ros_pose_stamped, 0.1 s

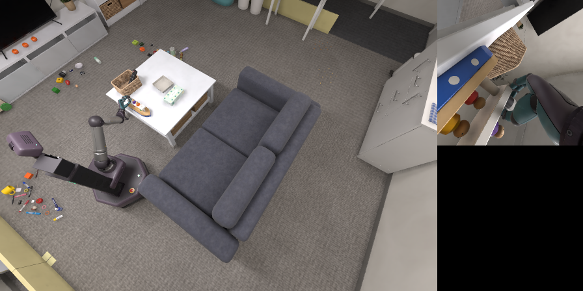R 730 81 579, 86 -46 22, 48 88 -1, 35, tips 15 21 124, 24 71 126, 6 72 126, -10 43 56, -22 41 51. Base. Camera -170 -1025 2080, 39 7 -92, 25 -97 3
pose: {position: {x: 0.7300, y: 0.0810, z: 0.5791}, orientation: {x: 0.152, y: 0.606, z: -0.194, w: 0.756}}
gripper: {position: 0.0352}
thumb: {thumb_x: 0.0151, thumb_y: 0.0212, thumb_z: 0.1240}
index: {index_x: 0.0241, index_y: 0.0710, index_z: 0.1255}
middle: {middle_x: 0.0063, middle_y: 0.0719, middle_z: 0.1255}
ring: {ring_x: -0.0100, ring_y: 0.0430, ring_z: 0.0563}
little: {little_x: -0.0218, little_y: 0.0414, little_z: 0.0508}
base: {forward: 0.0000, left: 0.0000, turn_left: 0.000}

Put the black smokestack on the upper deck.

pose: {position: {x: 0.7300, y: 0.0810, z: 0.5794}, orientation: {x: 0.152, y: 0.606, z: -0.194, w: 0.756}}
gripper: {position: 0.0374}
thumb: {thumb_x: 0.0152, thumb_y: 0.0206, thumb_z: 0.1240}
index: {index_x: 0.0241, index_y: 0.0726, index_z: 0.1255}
middle: {middle_x: 0.0063, middle_y: 0.0723, middle_z: 0.1255}
ring: {ring_x: -0.0100, ring_y: 0.0415, ring_z: 0.0593}
little: {little_x: -0.0218, little_y: 0.0409, little_z: 0.0538}
base: {forward: -0.0002, left: 0.0000, turn_left: 0.000}
